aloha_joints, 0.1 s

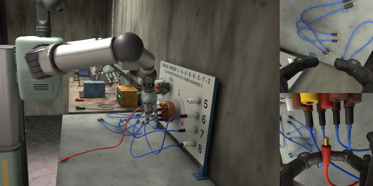R joints 108 40 -112 110 -45 8 -105, 559 -57 231, 19 46 -87, 1 -88 -47, 8, tips 0 -14 127, 23 78 145, 0 12 130, -23 78 145. L joints 90 90 -79 112 -81 18 26, 443 427 254, 20 -34 -92, 1 94 -35, 24, tips 0 22 129, 23 -102 129, 0 -20 130, -23 -101 131. Torso joints 820. Base. Camera 175 -1183 602, 28 93 -23, 96 -27 6
[1.567, 1.575, -1.374, 1.951, -1.416, 0.314, 0.462, 0.19, 0.000, 0.022, 0.129, 0.023, -0.102, 0.129, 0.000, -0.020, 0.130, -0.023, -0.101, 0.131, 1.891, 0.694, -1.957, 1.913, -0.792, 0.134, -1.828, 0.06, 0.000, -0.014, 0.127, 0.023, 0.078, 0.145, 0.000, 0.012, 0.130, -0.023, 0.078, 0.145, 0.820, 0.000, 0.000, 0.000]

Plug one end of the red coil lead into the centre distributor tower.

[1.568, 1.578, -1.373, 1.954, -1.416, 0.315, 0.463, 0.19, 0.000, 0.022, 0.129, 0.023, -0.102, 0.129, 0.000, -0.020, 0.130, -0.023, -0.103, 0.128, 1.852, 0.631, -1.993, 1.820, -0.744, 0.125, -1.860, 0.00, 0.000, 0.004, 0.116, 0.023, 0.078, 0.145, 0.000, -0.017, 0.109, -0.023, 0.078, 0.145, 0.820, 0.000, 0.000, 0.000]
